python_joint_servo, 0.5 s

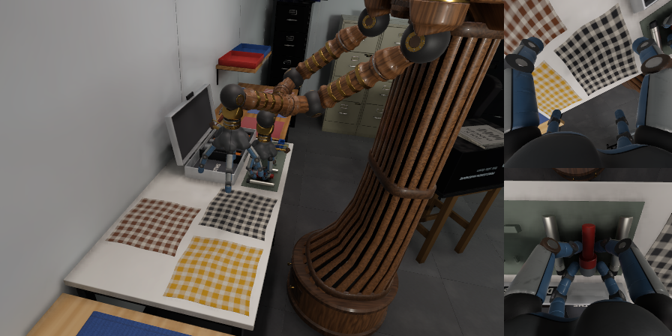R joints 35 48 -107 99 46 -84 39, 519 -15 848, 0 0 -100, 82 57 0, 45, tips 0 -27 179, 28 0 180, 1 38 179, -39 0 179. L joints -50 48 79 104 -49 -107 47, 644 263 1030, 0 0 -100, 0 -100 0, 195, tips 0 110 179, 110 0 179, 0 -110 179, -110 0 179. Torso joints 535. Base. Camera 577 1213 1640, -1 -85 -53, -100 -3 6
right.servo_j([0.611, 0.843, -1.869, 1.736, 0.795, -1.464, 0.676])
right.gripper.move(0.045)
right.move_thumb(0.000, -0.027, 0.179)
right.move_index(0.028, 0.000, 0.180)
right.move_middle(0.001, 0.038, 0.179)
right.move_ring(-0.039, 0.000, 0.179)
left.servo_j([-0.876, 0.832, 1.385, 1.821, -0.864, -1.872, 0.812])
left.gripper.move(0.195)
left.move_thumb(0.000, 0.110, 0.179)
left.move_index(0.110, 0.000, 0.179)
left.move_middle(0.000, -0.110, 0.179)
left.move_ring(-0.110, 0.000, 0.179)
torso.move(0.535)
base.move(0.000, 0.000, 0.000)

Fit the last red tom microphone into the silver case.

right.gripper.move(0.022)
right.move_thumb(0.000, -0.016, 0.174)
right.move_index(0.013, -0.002, 0.172)
right.move_middle(-0.001, 0.023, 0.174)
right.move_ring(-0.024, 0.002, 0.173)
